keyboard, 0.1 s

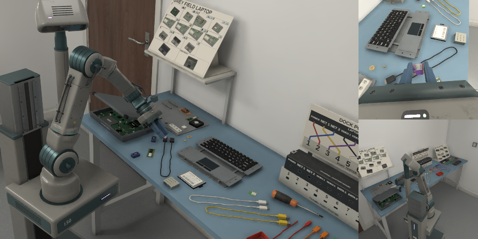R 4 921 1528, 66 66 -36, -47 -1 -88, 26. Base. Camera 1013, 4 48 87, 100 -8 0

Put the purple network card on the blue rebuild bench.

> a8 s29 e4 l1 x8
